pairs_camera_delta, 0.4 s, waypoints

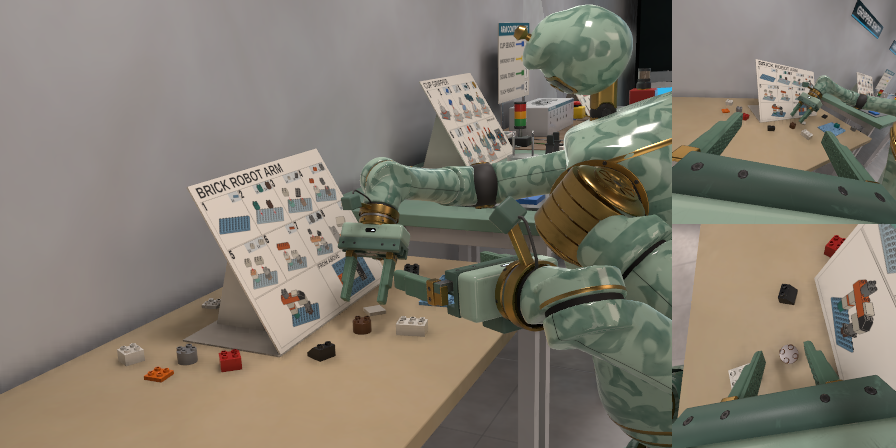R 47 118 1260, -19 93 -33, -91 -4 42, 54. L 128 53 864, -46 -11 88, 88 -16 44, 110. Base. Camera 1230, -5 -97 -23

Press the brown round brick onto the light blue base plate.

R: position x=-5 y=+13 z=-2 rotation rx=-0.2 ry=+0.7 rz=+0.6 | L: position x=+0 y=+0 z=+0 rotation rx=+0.0 ry=+0.0 rz=+0.1 | base forward=+0 left=+0 turn_left=+0.0
